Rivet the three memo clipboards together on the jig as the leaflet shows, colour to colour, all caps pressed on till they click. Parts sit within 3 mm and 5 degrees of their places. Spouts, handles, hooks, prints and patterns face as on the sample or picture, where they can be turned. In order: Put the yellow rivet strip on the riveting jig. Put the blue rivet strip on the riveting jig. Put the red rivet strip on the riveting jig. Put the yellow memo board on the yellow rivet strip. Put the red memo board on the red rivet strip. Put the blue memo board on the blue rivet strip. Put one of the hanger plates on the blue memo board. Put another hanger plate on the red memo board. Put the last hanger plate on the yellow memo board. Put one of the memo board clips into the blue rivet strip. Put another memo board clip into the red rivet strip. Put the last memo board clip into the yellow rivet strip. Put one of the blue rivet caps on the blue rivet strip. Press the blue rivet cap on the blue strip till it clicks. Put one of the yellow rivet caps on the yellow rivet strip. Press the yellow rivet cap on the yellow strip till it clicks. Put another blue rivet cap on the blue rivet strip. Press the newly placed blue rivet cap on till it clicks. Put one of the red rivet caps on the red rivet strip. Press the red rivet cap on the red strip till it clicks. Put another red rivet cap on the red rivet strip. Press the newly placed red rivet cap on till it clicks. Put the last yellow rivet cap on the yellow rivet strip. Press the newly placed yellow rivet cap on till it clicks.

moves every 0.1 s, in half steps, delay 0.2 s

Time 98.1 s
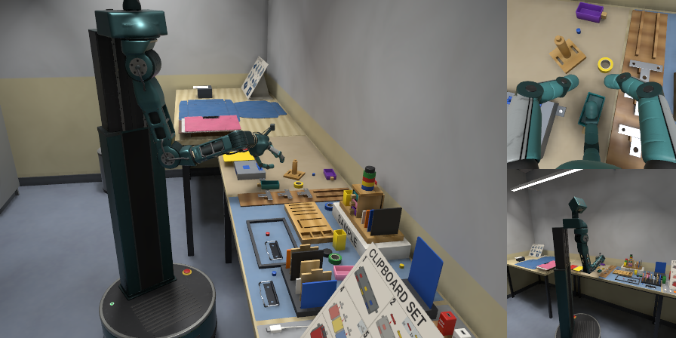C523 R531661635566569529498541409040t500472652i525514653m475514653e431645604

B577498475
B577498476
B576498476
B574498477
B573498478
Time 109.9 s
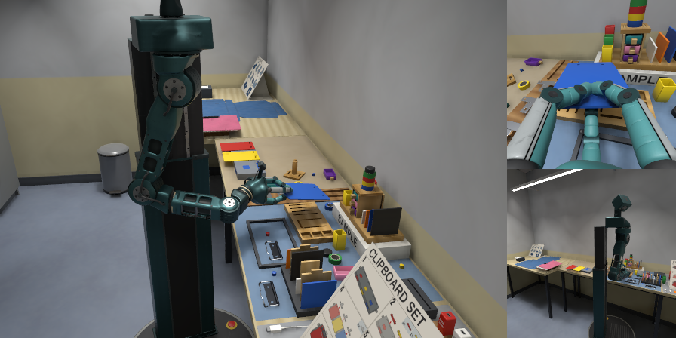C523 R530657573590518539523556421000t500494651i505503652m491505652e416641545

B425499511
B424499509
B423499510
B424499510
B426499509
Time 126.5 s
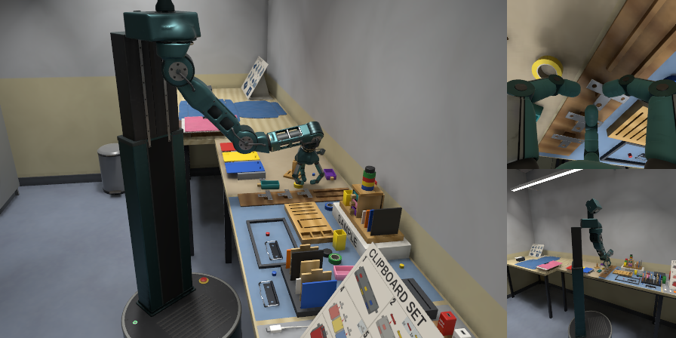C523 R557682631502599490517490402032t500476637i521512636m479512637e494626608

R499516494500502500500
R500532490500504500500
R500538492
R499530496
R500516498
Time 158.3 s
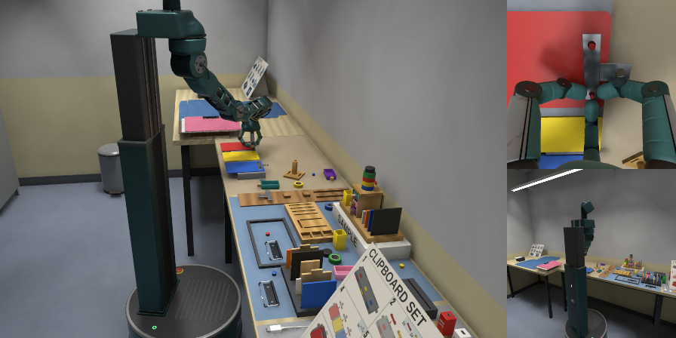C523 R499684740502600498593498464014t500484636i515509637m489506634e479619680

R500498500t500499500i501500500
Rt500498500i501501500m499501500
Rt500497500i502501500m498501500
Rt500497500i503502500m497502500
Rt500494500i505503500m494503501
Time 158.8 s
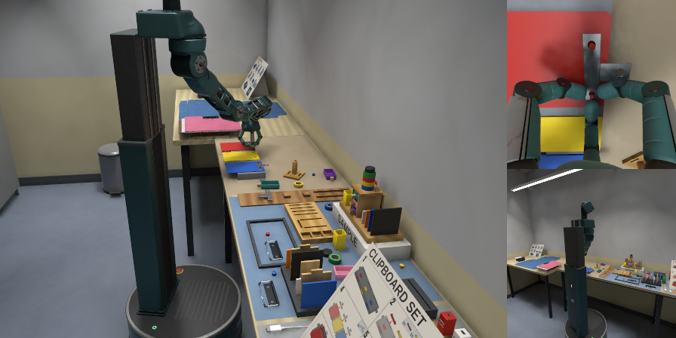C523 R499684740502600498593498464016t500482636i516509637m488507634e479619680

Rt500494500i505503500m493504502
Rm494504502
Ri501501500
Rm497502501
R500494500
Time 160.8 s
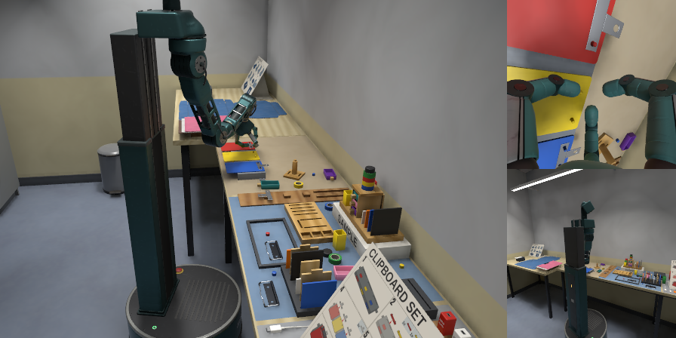C523 R503674722543586529590457495032t500475636i521512637m479512636e460642651

R517492426501474470500
R515492425500474472500
R517492423497472471500
R517492421495472473500
R516492419491472474500
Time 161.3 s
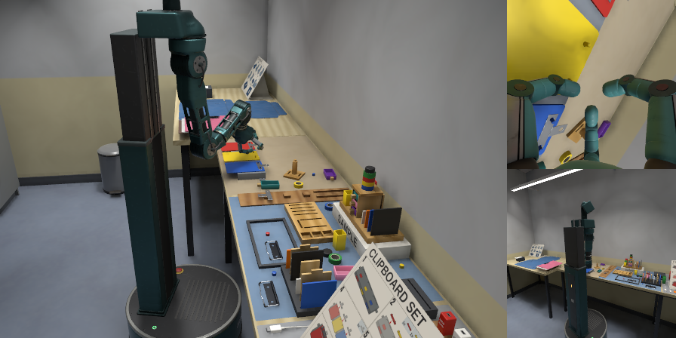C523 R507672704555572543575435513032t500475636i521512637m479512636e449646633

R513494419488472476500
R514498420485472479500
R514500420482472481500
R513502422479472484500
R513506422476472486500
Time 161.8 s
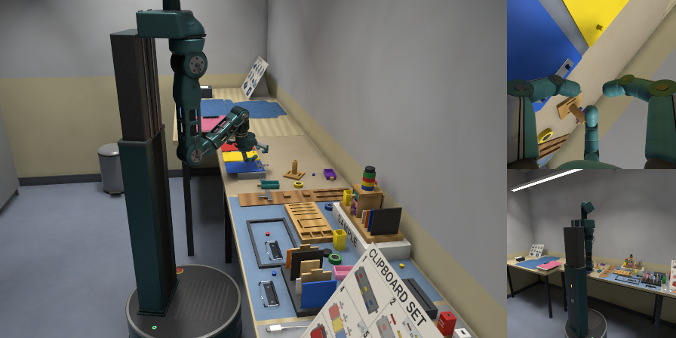C523 R511670683557564551554424536032t500475636i521512637m479512636e439646623

R513510422474472491500
R514512423474472493500
R514514426473472496500
R512518427472472497500
R512518427470472502500
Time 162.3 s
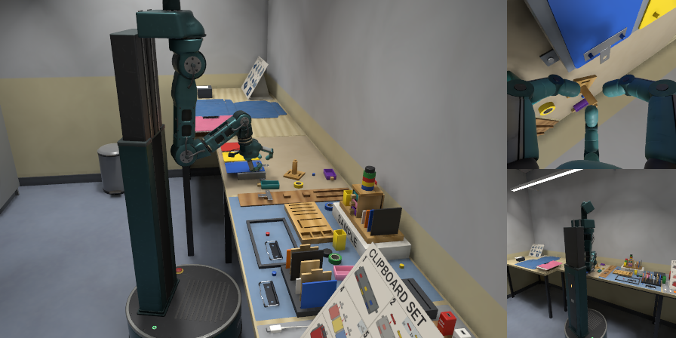C523 R514672662549570551534430563032t500475636i521512637m479512636e435646624

R511520429470472504500
R510520431472472507500
R510518431472472507500
R509516430472474510500
R509516430473474512500
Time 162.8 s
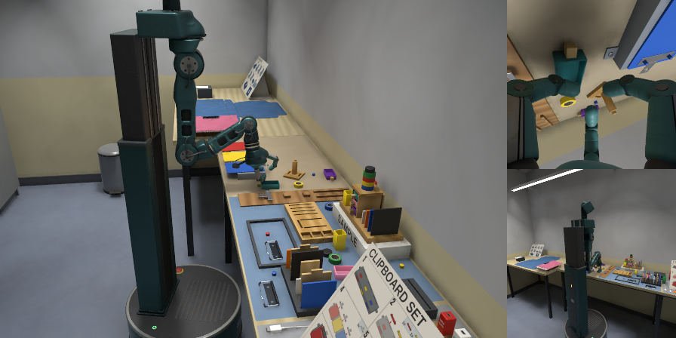C523 R517678643535583543516450585032t500475636i521512637m479512636e440646627

R509514430472474513500
R509510430473474515500
R509506430473476517500
R510504431473476517500
R509500435476478518500
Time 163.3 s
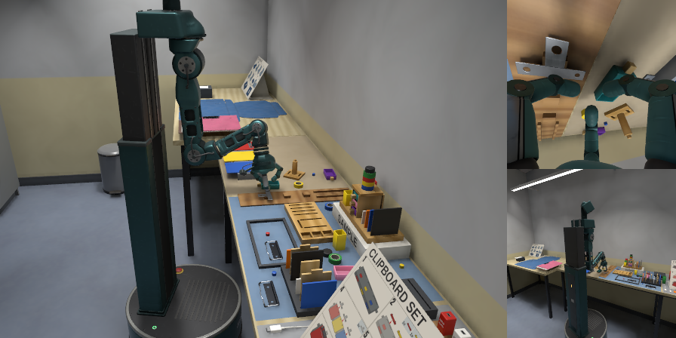C523 R519681624516595528499472596032t500475636i521512637m479512636e449646627

R507498442479480515500
R504498458485486513500
R504498473491490508500
R503498487494496502500
hold
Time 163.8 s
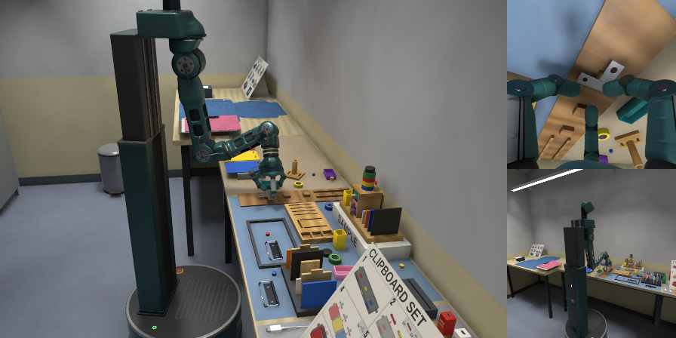C523 R520682610499599512485488598032t500475636i521512637m479512636e457646626

R500500500
R500500500500500500500
R500502500
R499516498
R497534500500502500500
R497538500
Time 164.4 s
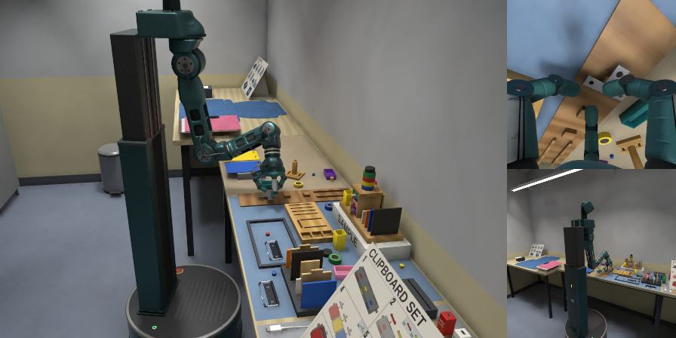C523 R520682608498599510484490598032t500475636i521512637m479512636e457646626

R497532500
R499518498
R500508500
hold
hold
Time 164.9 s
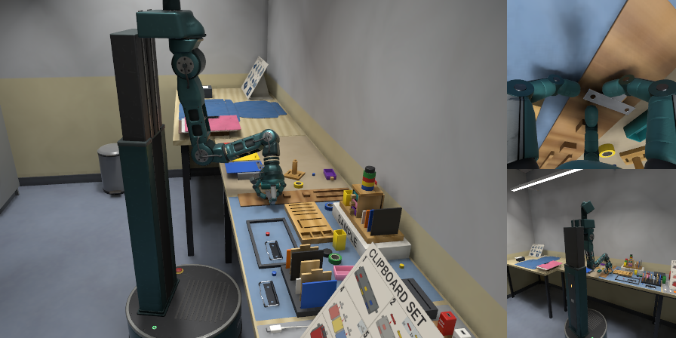C523 R520689608498599510485490598032t500475636i521512637m479512636e454646626

Rt500503500i498499500m501499501
Rt500509500i493496500m506496501
Rt500512500i490494500m510494500
Rt500501499i497498498m503498498
Rt500502497i495497495m505497495
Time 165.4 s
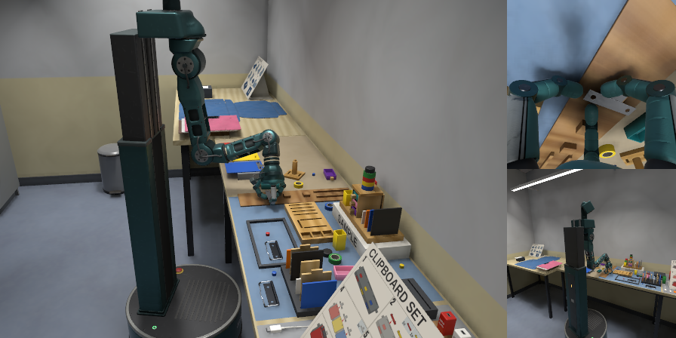C523 R520689608498599510485490598016t500485637i515508637m485509637e454646626

Rt500500498i497498497m502499497
Rm503498499
hold
hold
hold
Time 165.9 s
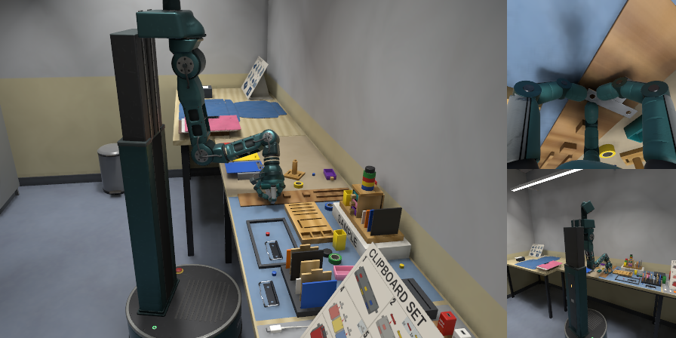C523 R520689608498599510485490598016t500485634i514508635m485508635e454646626

hold
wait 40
R500496500
R500492500
R502482499
R502474499
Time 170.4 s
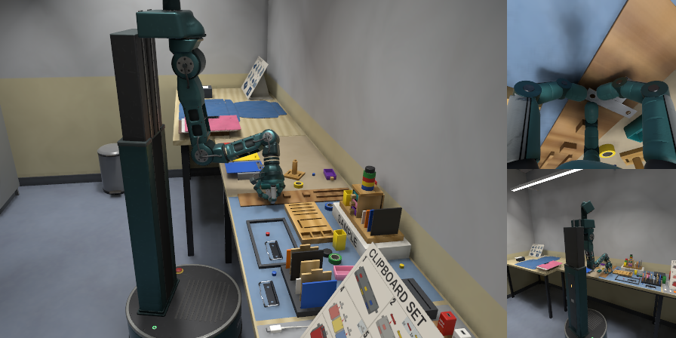C523 R520689608498599510485490598016t500485634i514508636m485508636e455646626

R500478500
hold
hold
hold
hold
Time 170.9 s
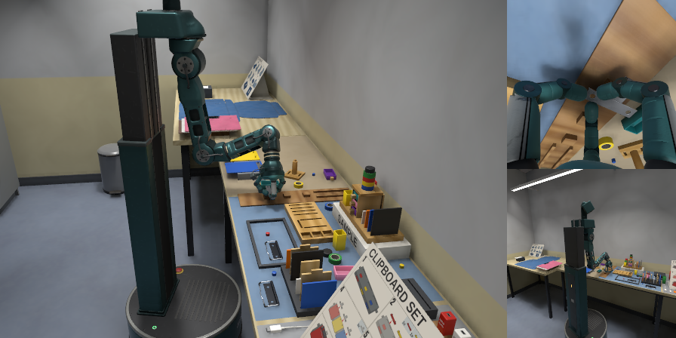C523 R520685608498599510485490598016t500485634i514508636m485508636e456646626

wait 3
R500496503503502497500
R499494506505506496500
R499490514508512494500
R498490520511518488500
R497488528514524483500
R497490534519528482500
R496488539519530482500
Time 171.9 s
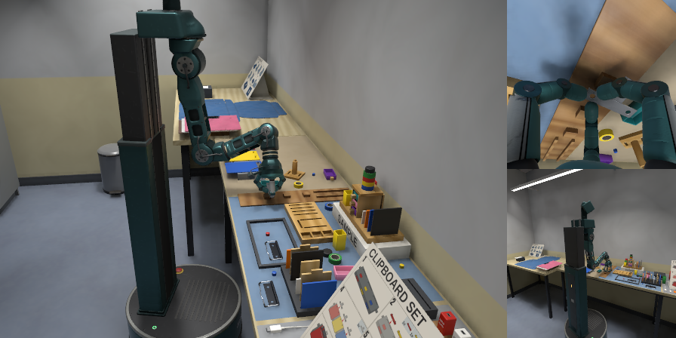C523 R520682613509598517496483598016t500485634i514508636m485508636e453646626

R496490539520530483500
R495490541520530483500
R493490542520530483500
R490490545521530485500
R490492547523530486500
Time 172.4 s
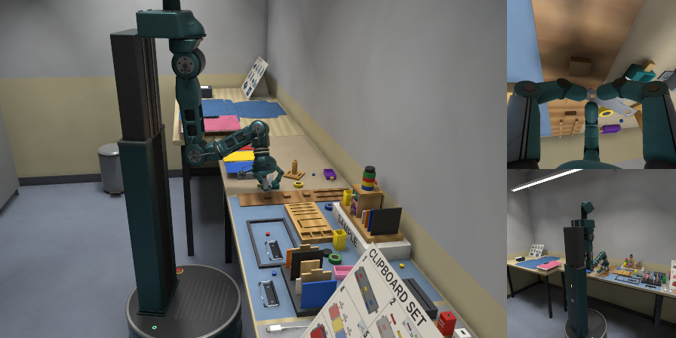C523 R519680622528592528516467593016t500485634i514508636m485508636e444647627

R490492547522532489500
R491492549522532489500
R489492549524532491500
R489494549524530491500
R487494547523532494500
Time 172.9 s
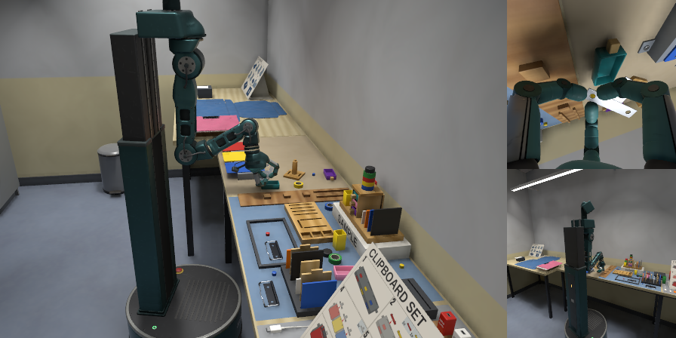C523 R517677636549581534538446575016t500485634i514508636m485508636e435646627

R487494547523532496500
R487494547524532498500
R487494544523532499500
R487494544523534502500
R489492543523534502500
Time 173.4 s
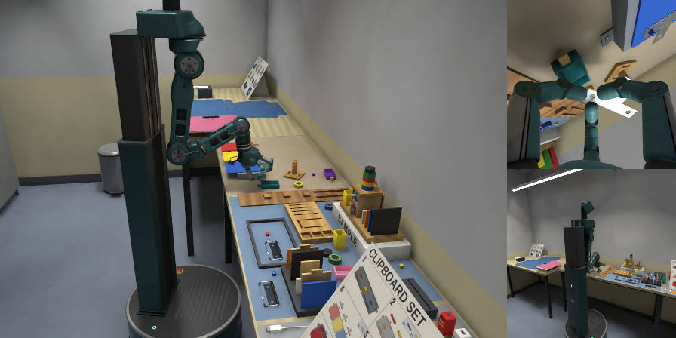C523 R514675647560572534552432552016t500485634i514508636m485508636e428645623

R491492542521534503500
R492492543522532505500
R493494545522532508500
R495494544520534509500
R495492544519534510500
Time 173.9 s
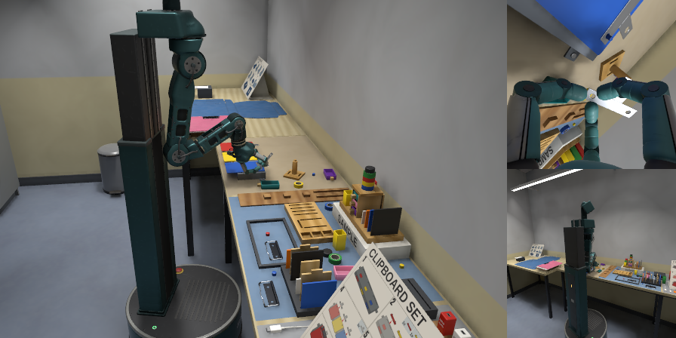C523 R512673659568568528565427520016t500485634i514508636m485508636e429645620

R493492545517534512500
R494492546519532513500
R496494548517532514500
R496494548516532516500
R496494548515534518500
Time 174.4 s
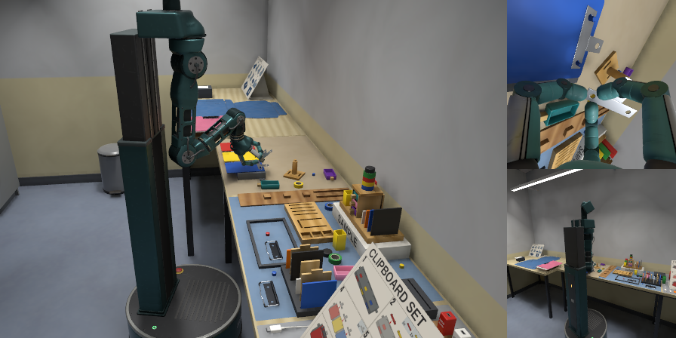C523 R510671672567572517574435484016t500485634i514508636m485508636e437646622

R494496549515534518500
R494496549514532520500
R494498549511532519500
R493498548511532519500
R491500549511532522500
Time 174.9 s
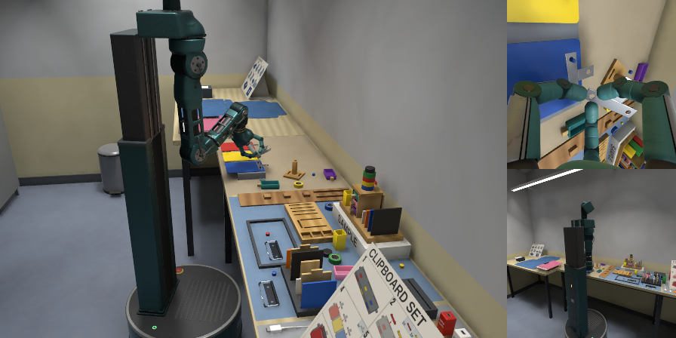C523 R509671683559580509575449457016t500485634i514508636m485508636e447646630

R492500546511532522500
R492502546509532521500
R490504545508532522500
R490506545508532522500
R490506545508532522500
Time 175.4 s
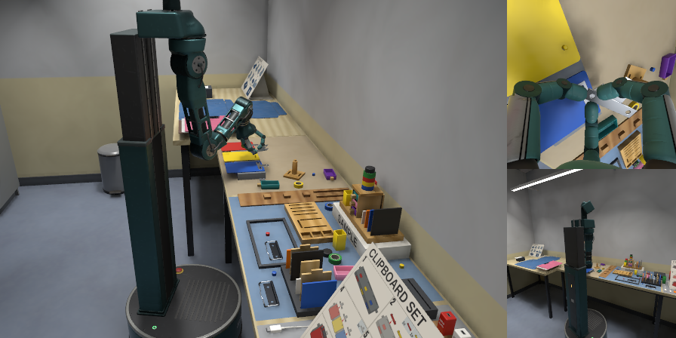C523 R506671695545589500566467433016t500485634i514508636m485508636e455645640

R490508545509532521500
R490510545509532521500
R490512545508532522500
R492512546508532522500
R492514546508532519500
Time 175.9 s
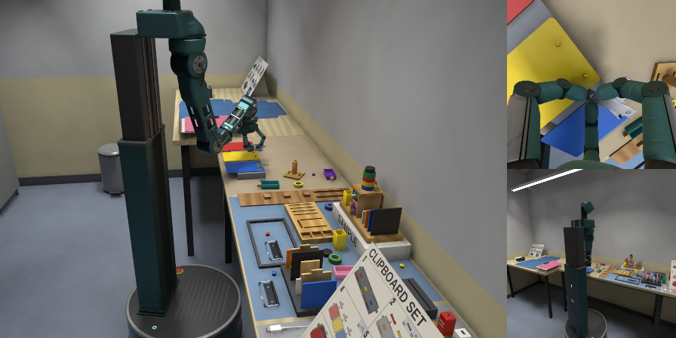C523 R503674707526597496548484414016t500485634i514508636m485508636e460643647

R492516546508534519500
R493514545510532518500
R495512538508526516500
R496510527506518510500
R497506518504512507500
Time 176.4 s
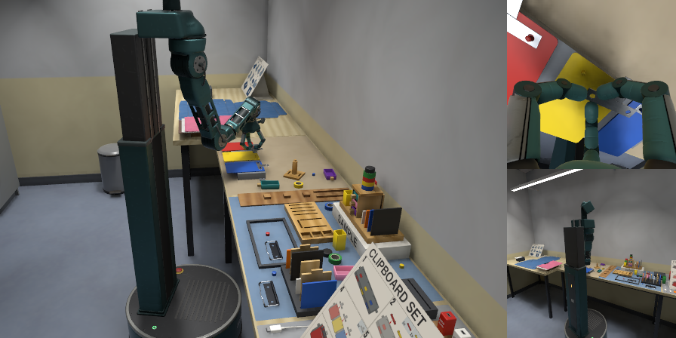C523 R500678720505600499521498402016t500485634i514508636m485508636e463640653

R496502508503506503500
hold
hold
R502500499
hold
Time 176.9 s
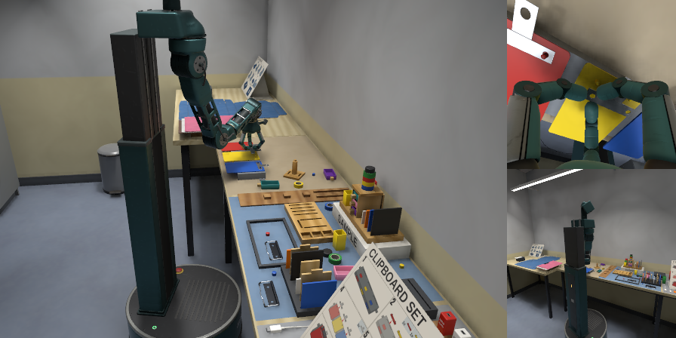C523 R500679722502600501516500401016t500485634i514508636m485508636e463640653

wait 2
R511508501500502500500
R523514502501502502500
R520514502
R508508501
R500508500
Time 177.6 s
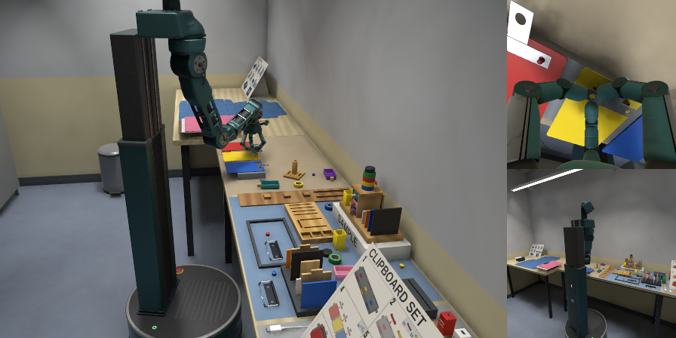C523 R503681722502600501515501401016t500485634i514508636m485508636e465640654

R498508501
R498508501
R500508500
R502510499
R502512499
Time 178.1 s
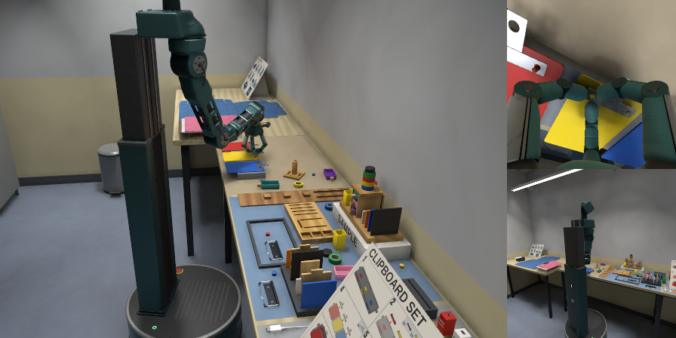C523 R503683723502600501515501401016t500485634i514508636m485508636e465640654

hold
R500500500
hold
hold
hold
